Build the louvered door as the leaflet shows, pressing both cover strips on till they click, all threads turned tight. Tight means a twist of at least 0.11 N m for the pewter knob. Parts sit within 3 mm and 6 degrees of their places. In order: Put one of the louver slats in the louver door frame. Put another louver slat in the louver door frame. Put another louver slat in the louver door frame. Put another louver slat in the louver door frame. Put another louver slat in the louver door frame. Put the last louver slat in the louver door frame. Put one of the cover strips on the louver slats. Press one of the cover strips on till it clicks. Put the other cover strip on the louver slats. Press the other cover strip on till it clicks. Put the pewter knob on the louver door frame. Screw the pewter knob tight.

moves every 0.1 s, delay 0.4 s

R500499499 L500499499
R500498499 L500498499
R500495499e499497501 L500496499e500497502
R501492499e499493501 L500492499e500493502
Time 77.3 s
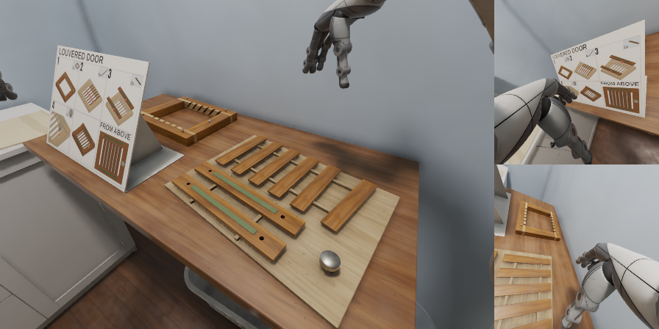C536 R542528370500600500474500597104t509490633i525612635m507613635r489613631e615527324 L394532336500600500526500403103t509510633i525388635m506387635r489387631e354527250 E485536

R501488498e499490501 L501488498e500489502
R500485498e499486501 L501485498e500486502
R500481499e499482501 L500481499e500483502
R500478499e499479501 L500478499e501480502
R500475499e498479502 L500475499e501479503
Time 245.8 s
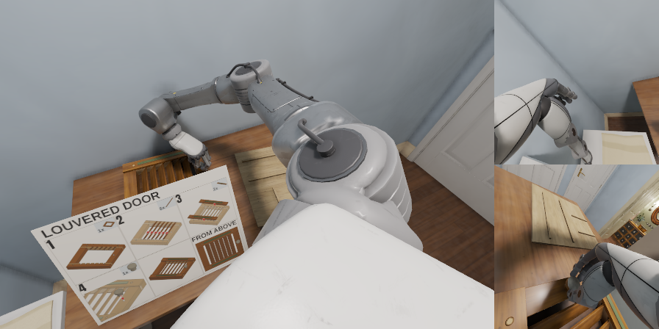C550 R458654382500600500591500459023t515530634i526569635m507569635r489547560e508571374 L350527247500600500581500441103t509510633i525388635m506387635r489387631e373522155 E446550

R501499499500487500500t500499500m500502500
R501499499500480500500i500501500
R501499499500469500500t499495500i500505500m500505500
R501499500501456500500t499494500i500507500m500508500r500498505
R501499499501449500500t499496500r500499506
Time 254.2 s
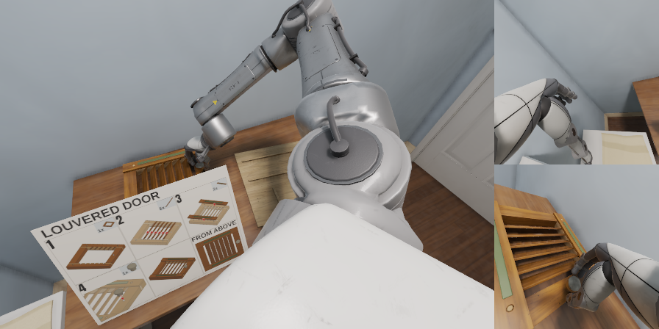C550 R458655381500600500418500558040t514522634i525579636m507579636r489543571e537540379 L350527247500600500581500441103t509510633i525388635m506387635r489387631e373521155 E446550

Rt501505500i500494500m500494500
Rt501505500i500494500
Rt501504500i500494500m500494500
Rt501504500i500494500m500494500
Ri500494499m500494499
Rt501504500i500499499m500499499
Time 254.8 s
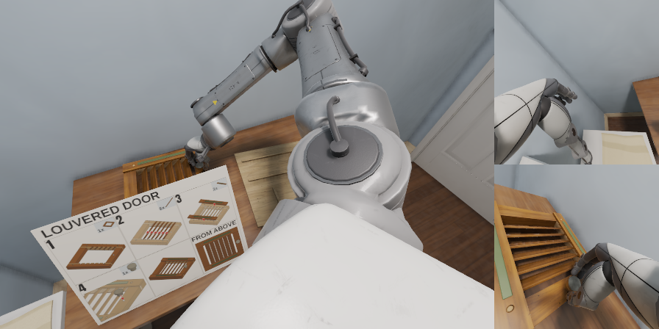C550 R458655381500600500419500558032t515526634i525574636m507575636r489543571e537540379 L350527247500600500581500441103t509510633i525388635m506387635r489387631e373521155 E446550

Rt500503499i500497499m499497499
Rt500507498i499495499m499495498r500501498
Rt501511497i499492498m499493497r500500497
R501500499500506500500t501510497r500500497
R501500499500515500500t501510498m500493498r500500497
R501499499500527500500t500510498r500500497e487510501
R501499499500539500500t500510498m500494499r500500497
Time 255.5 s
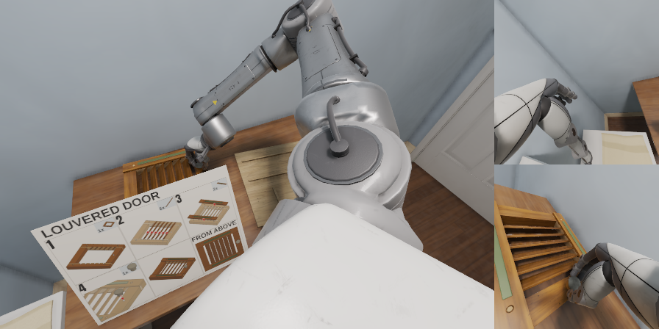C550 R458655381500600500419500558025t515530634i526570636m507571636r489543570e537540379 L350527247500600500581500441103t509510633i525388635m506387635r489387631e373521155 E446550

R501500498500547500500t500511497r500501497
R501500498500549499500t500511497r500501497
R501500498501549499500t500511498r500501497
R501500498501549499500t500510498
R501500498500550499500t500511498r500501498
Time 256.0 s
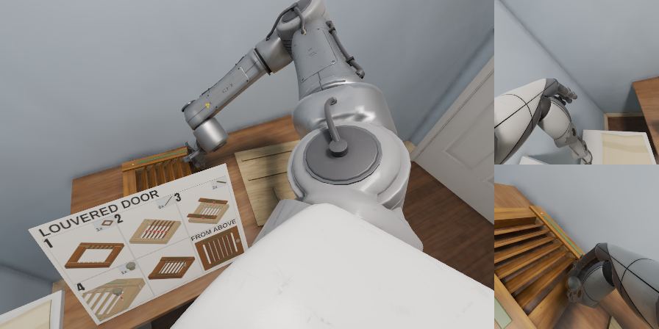C550 R458653382499600499447500585023t515530634i526569635m507570635r489543565e533543380 L350525247500600500581500441103t509510633i525388635m506387635r489387631e373521156 E446550

R501500498500550499500t500511497
R501500498500549499500t500511497r500501499
R501500498500548499500t500511497r499501499
R501500499500548500500t500510497
R501500499500549500500t500511497
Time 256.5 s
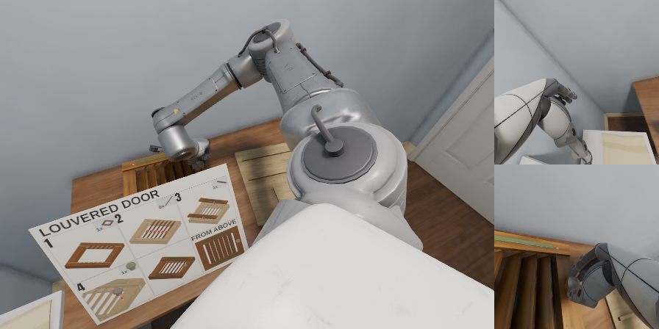C550 R458653382499600500535500594023t515530634i526569635m506570636r489545562e518554379 L350525247500600500581500441103t509510633i525388635m506387635r489387631e373521155 E446550

R501500499500549500500t500511497
R501500499500549500500t500511498
R500500499500543500500t500511498
R501500499500533501500t500511498
R501500499500521501500t500511497
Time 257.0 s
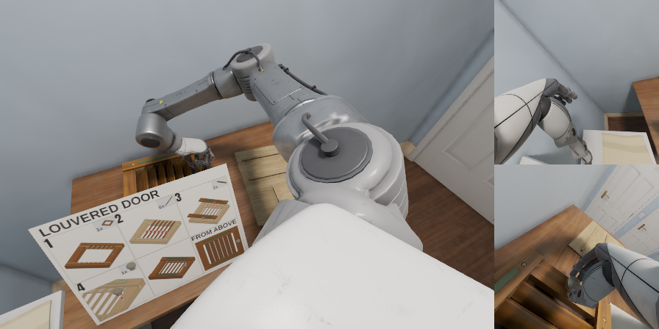C550 R458653381500600500596500529023t515530634i526569635m506569636r488546560e509564376 L350525247500600500581500441103t509510633i525388635m506387635r489387631e374521155 E446550

Rt500511497
Rt500511497
Rt500511497
Rt500511497
Rt500506499i499497499m500498499
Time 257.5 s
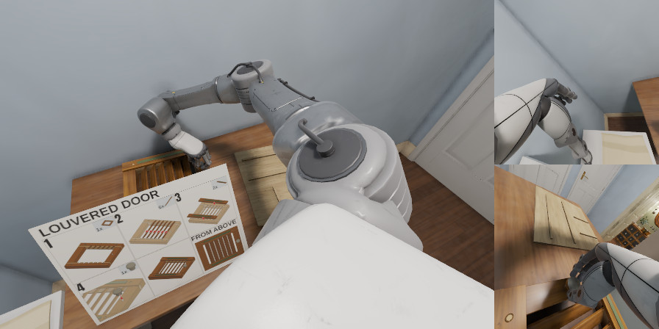C550 R458653381500600500593500463023t515529634i526569635m506569636r488546560e509571374 L350525247500600500581500441103t509510633i525388635m506387635r489387631e373521155 E446550

R500500498500499500500t500500501i500499500m500499500
R501500498500496500500t500499500i500501500m500501500
R501500498500493500500
R500499499500487500500t500500499i500501500m500502500
R500499499500480500500t500499500i500502500m500502500
R501499499500469500500t499496500i500505500m500505500r500500501
R501499499500456500500t499493500i499509500m500508500r500498505
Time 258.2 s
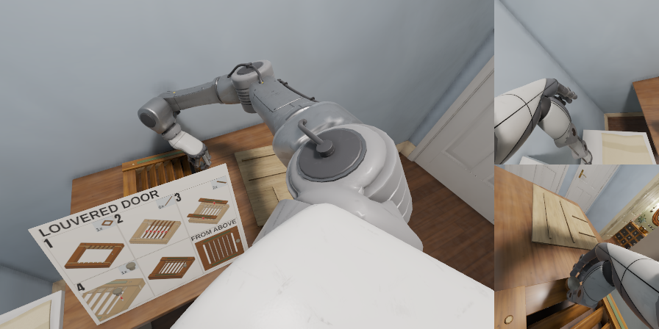C550 R458653381500600500593500462025t515528635i526570635m506569636r488546560e508571374 L350525247500600500581500441103t509510633i525388635m506387635r489387631e373521155 E446550

R501498499500448500500t499495500r501497507
R502498500500446500500t500498500i500504500r501497507
R502499500500447500500r501499506
R501499500501447500500i500499500r500500504
R501499499501447501500
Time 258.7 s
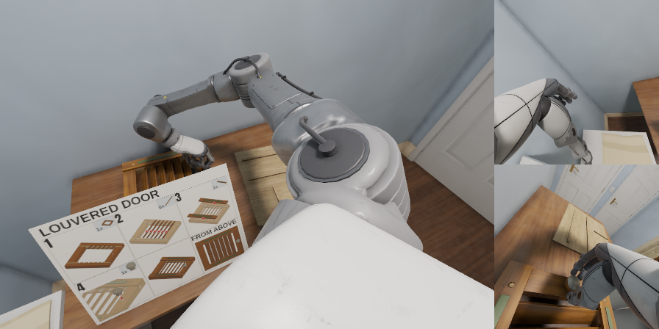C550 R458654381500600500600500501032t514526634i526574635m506573636r488546560e508567375 L350525247500600500581500441103t509510633i525388635m506387635r489387631e373521155 E446550

R501498499500446501500
R502499500500446500500r500500501
R502499500500446500500
R501498500500447501500
R501498500499447501500
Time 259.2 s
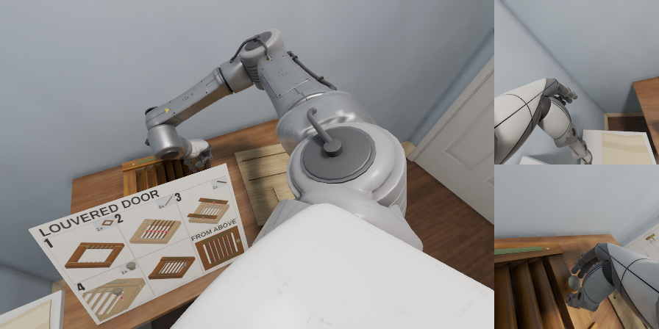C550 R458654381500600500544500590040t514522634i526579636m506579636r489543570e516556378 L350525247500600500581500441103t509510633i525388635m506387635r489387631e373521155 E446550

R502499500499453501500e525480498
R502499500499463502500 Le499500503
R500498500499477502500
R500497501500490501500
hold
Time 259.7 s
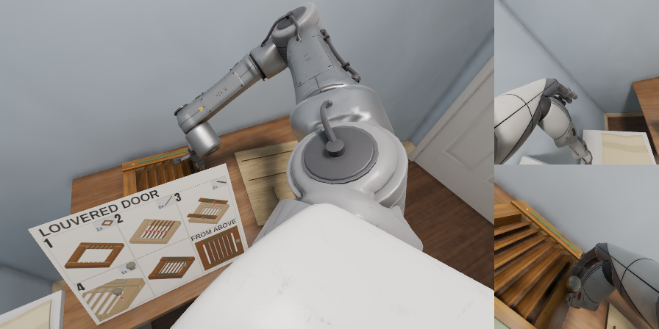C550 R458653381501600500447500585040t514522634i526579636m506579636r489543571e533545380 L350525247500600500581500441103t509510633i525388635m506387635r489387631e373521155 E446550

hold
hold
Rt501503500i500496500m500496500
Rt501505500i500494500m500494500
hold
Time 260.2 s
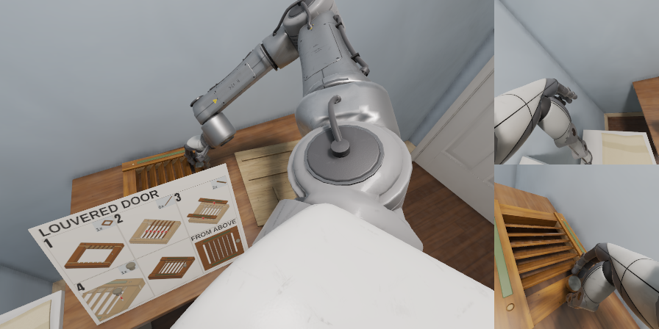C550 R458653381500600501418500558040t514522634i526579636m506579636r489543571e538539379 L350525247500600500581500441103t509510633i525388635m506387635r489387631e373521155 E446550

Rt501504500i500494500m500494500
Rt501504500i500494500m500494500
Ri500494500m500494500
Rt501504500i500499499m500499499
Rt500502499i500497499m500497498
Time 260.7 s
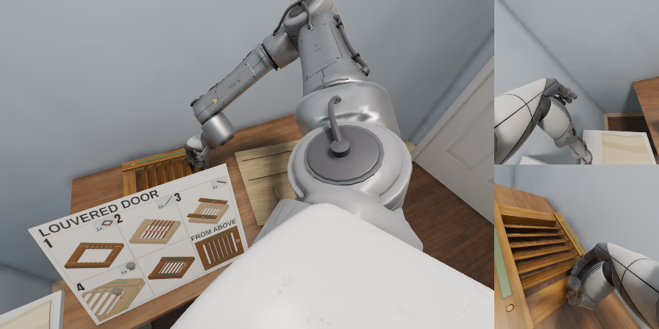C550 R458653381500600500419500558030t515527634i526573636m506573636r489543571e538539379 L350525247500600500581500441103t509510633i525388635m506387635r489387631e373520155 E446550

Rt500506499i499496499m500496498r500500499
Rt501510498i499493499m500493498r500500497
R501500499500506500500t501511497i499492498m500492497
R501500499500515500500t501510498m500493498r500500497
R501500498500527500500t501510497r500500497
R501500498500539500500t500510497r500500497
R501500498500547500500t501510497r500500497
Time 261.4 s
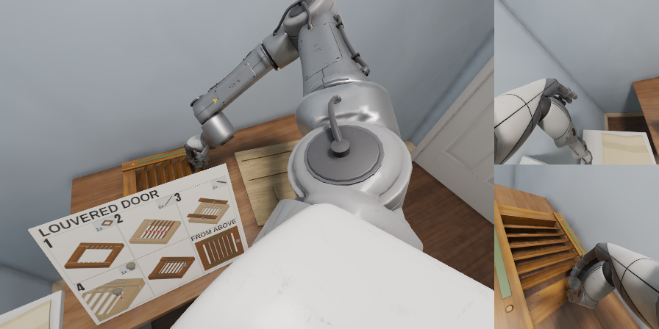C550 R458653381500600500419500559024t515530634i526570636m506570636r489543570e538539379 L350525247500600500581500441103t509510633i525388635m506387635r489387631e373520155 E446550

R501500498500549500500t501510497r500501497
R501500498500549499500t501510498r500501497
R501500498500550499500t501510498r500501497e462520497
R501500498500550499500t501510498
R501500498500549499500t501511498r500501498
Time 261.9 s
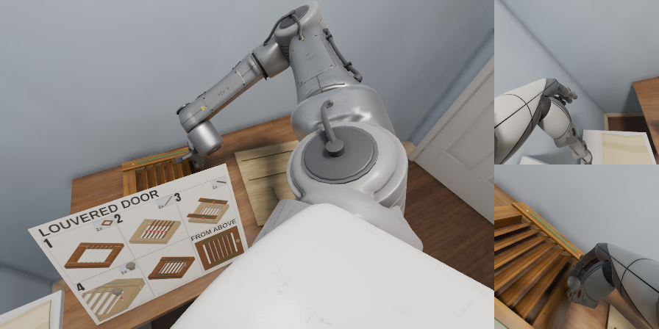C550 R458653381499600500454500589023t515530634i526569636m507569636r489543566e532547380 L350525247500600500581500441103t509510633i525388635m506387635r489387631e373520155 E446550

R501500498500549499500t501511498
R501500498500549499500t501511497r500502499
R501500498500549500500t501511497
R501500498500549500500t501510497
R501500498499549500500
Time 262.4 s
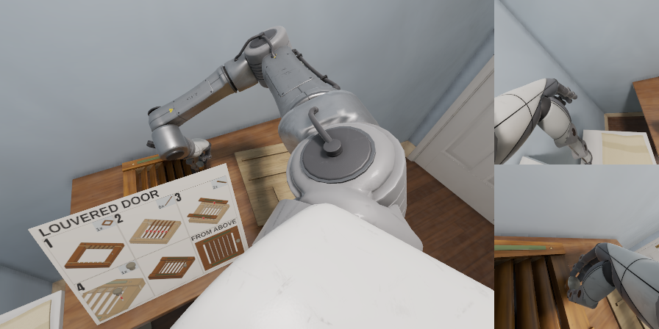C550 R458653381499600500551500586023t515530634i526569635m507569636r489545561e516557378 L350525247500600500581500441103t509510633i525388635m506387635r489387631e374520155 E446550

R501500498499549500500e491514495
R501500499500543500500
R500500499500533500500t501511497m500495498e497506497
R500500499500521500500
R501500499500510501500
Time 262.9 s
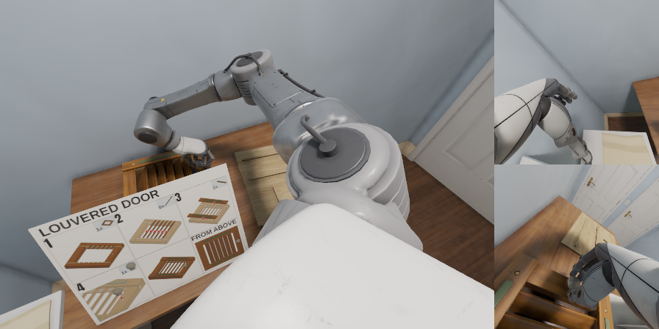C550 R458653381500600500599500511023t515530634i526569635m507569636r489547560e509567375 L350525247500600500581500441103t509510633i525388635m506387635r489387631e374520155 E446550

hold
hold
R501499499500498500500t501509498i499496499m500497499
R501499498500497500500t500503500i500499500m500499500
R501500498500495500500t500499500i500501500m500501500
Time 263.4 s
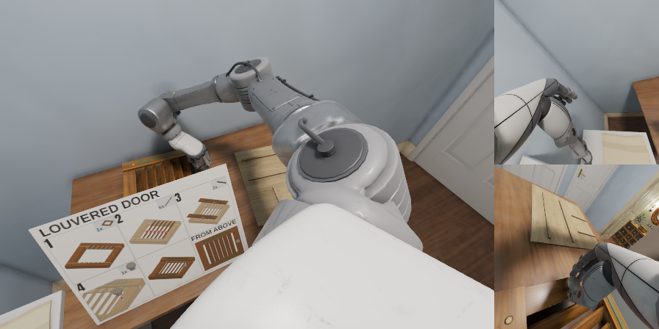C550 R458654381500600500591500459023t515529634i526569635m507569635r489547560e508570374 L350525247500600500581500441103t509510633i525388635m506387635r489387631e373521155 E446550

R501500499500491500500
R501499499500483500500t500499500i500501500m500501500
R500499499500475500500i500501500m500502500
R500499499500462500500t500498500i500503500m500504500
R501499499500452500500t499494500i500509500m500509500r500499503
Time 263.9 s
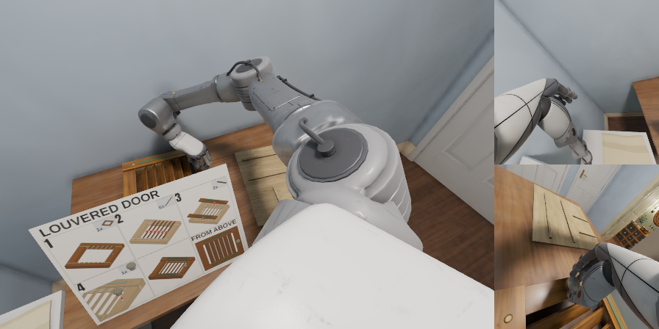C550 R458654381500600500593500463025t515528634i527569636m507569636r489547560e508570374 L350525247500600500581500441103t509510633i525388635m506387635r489387631e374521155 E446550

R501498500501447500500i499510499r500499506
R502498500501446500500t499497500i499506500
R502498499500446500500i499501500r500499506
R501499499500446500500t500501500r500498505
R501499500500447500500r500498504
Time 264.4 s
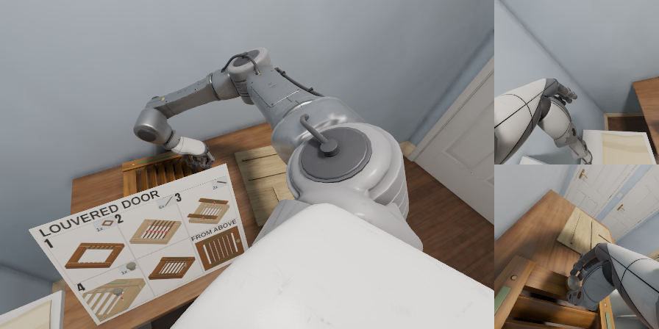C550 R458654381500600499598500520032t514525634i527574636m507574635r489546561e507564375 L350525247500600500581500441103t509510633i525388635m506387635r489387631e374521155 E446550

R501498500500447500500
R501499499500446501500r500500501
R501499499500446501500r500500501
R502498500500446501500e533479501
R502498500500448501500 Le498502504
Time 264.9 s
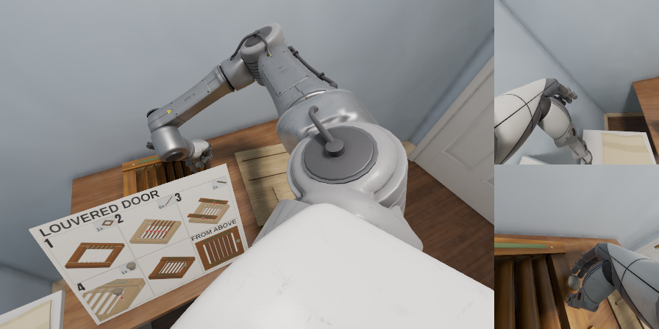C550 R458654381501600500534500594040t514522634i525579635m507579636r489544570e516553379 L350525247500600500581500441103t509510633i525388635m506387635r489387631e373521155 E446550

R502498500499458502500
R501499501499470502500
R500498501499484501500
hold
hold
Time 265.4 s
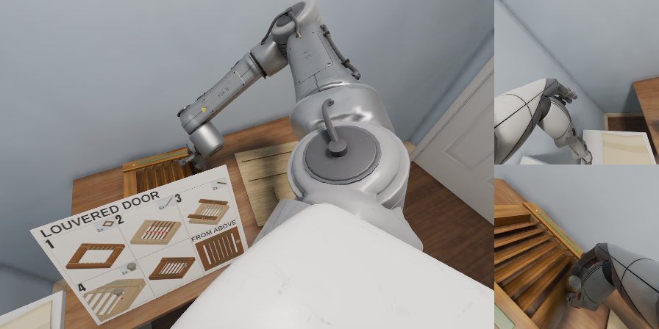C550 R458654381502600501439500579040t514523634i525579635m507579636r489543571e533543380 L350526247500600500581500441103t509510633i525388635m506387635r489387631e373521155 E446550

hold
Rt500501500i500498500m500498500
Rt501504500i500495500m500494500
Ri500495500
Rt501504500i500495500m500494500
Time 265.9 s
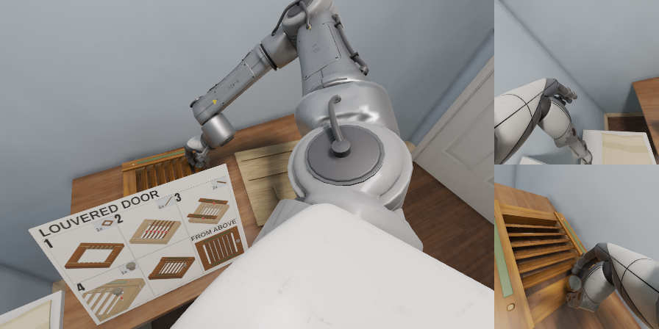C550 R458654381501600500419500558040t514523634i525579635m507579636r489543571e537539379 L350525247500600500581500441103t509510633i525388635m506387635r489387631e373521155 E446550

Rt501503500i500495500m500494500
Rt501503500i500495500m500494500
Rt501503500i500495500m500500499
Rt501503500i500500499
Rt500499500i500498499m500497499
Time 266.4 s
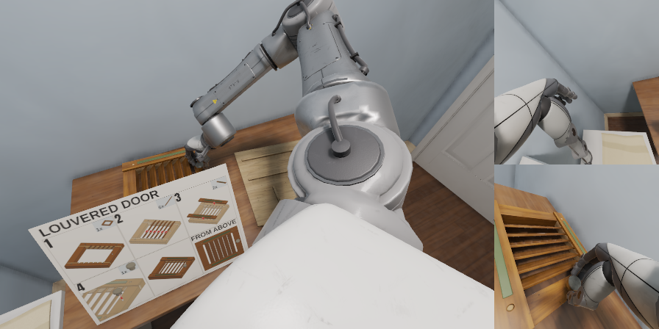C550 R458654381500600500419500559030t515527634i525573635m507573636r489543571e537539379 L350525247500600500581500441103t509510633i525388635m506387635r489387631e373521155 E446550

Rt500503499i499496499m500494499r500500499
R501499499500501500500t500507498i499494499m500492498r500500497
R501499499500510500500t500508498i499494499
R501499498500521500500t500508499i499494499r500500497e490509501
R501499498500534500500t500509498m499493498r500500497
R501500498500544500500t500510498r500500497
R501500498501549500500t500509498i499493498r500500497e466520502
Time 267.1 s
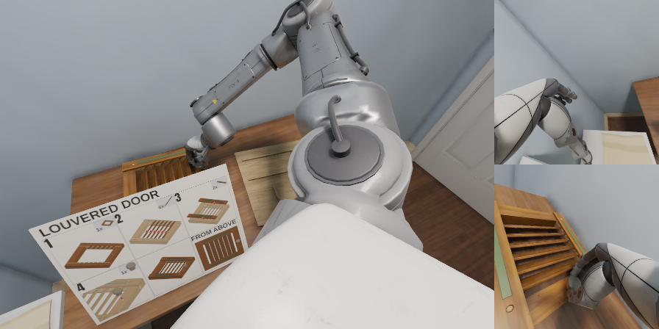C550 R458654381500600500419500559025t515530634i526571635m507571636r489543570e537539379 L350525247500600500581500441103t509510633i525388635m506387635r489387631e373521155 E446550

R501500498501550499500t500509498r500501497
R501500498500549499500t500509498r500501497
R501500498500549499500t500509498r500501497
R501500498500549499500t500510498
R502500498500550499500t500510497i499494498r500501498
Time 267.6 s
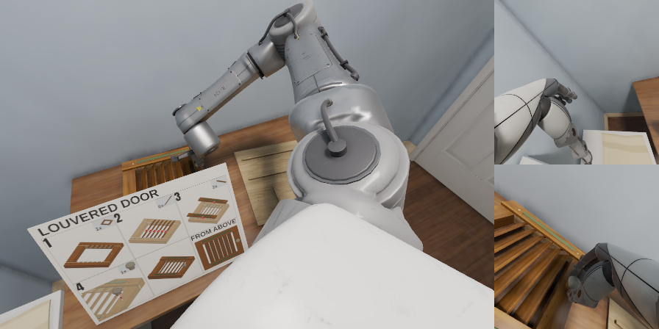C550 R458653381499600499463500593023t515530634i526570636m506570636r489543566e528545380 L350524247500600500581500441103t509510633i525388635m506387635r489387631e373520156 E446550

R501500498500550499500t500510497
R501500498500549499500t500510497r500501499
R501500498500548500500t500510498r500501499
R501500498500549500500t500510498
R501500499500549500500t500510498
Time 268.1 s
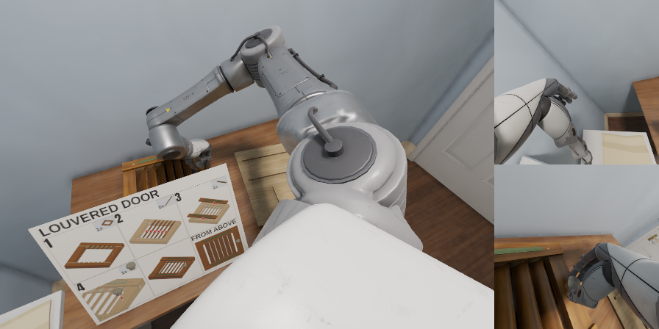C550 R458653381499600500559500581023t515530634i526570636m506569636r489545561e514557378 L350525247500600500581500441103t509510633i525388635m506387635r489387631e373521155 E446550

R501500499500547500500t500510497
R501500499500538500500t500510497
R501500499500528501500t500510497
R501500499500515501500t500510498
Rt500510498
